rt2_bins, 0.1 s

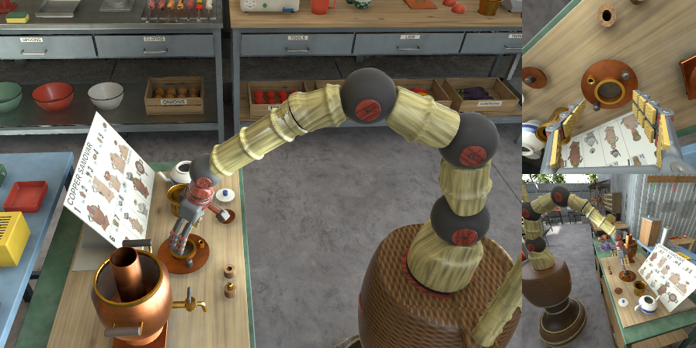R 710 -69 107, 27 -10 -96, 36 93 1, 92. Camera 458 771 1072, 4 -76 -65, -100 -8 3

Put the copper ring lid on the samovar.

0 128 128 128 128 128 128 77
